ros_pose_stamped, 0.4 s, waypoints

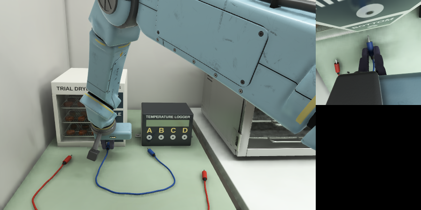R 663 313 34, 45 0 -89, 0 -100 0, 11. Camera -14 233 396, 94 -10 -32, -10 -99 4
pose: {position: {x: 0.6626, y: 0.3135, z: 0.0338}, orientation: {x: -0.973, y: 0.000, z: -0.233, w: 0.002}}
gripper: {position: 0.0112}

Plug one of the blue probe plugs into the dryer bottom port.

pose: {position: {x: 0.6648, y: 0.3102, z: 0.0370}, orientation: {x: -0.972, y: 0.000, z: -0.233, w: 0.002}}
gripper: {position: 0.0000}
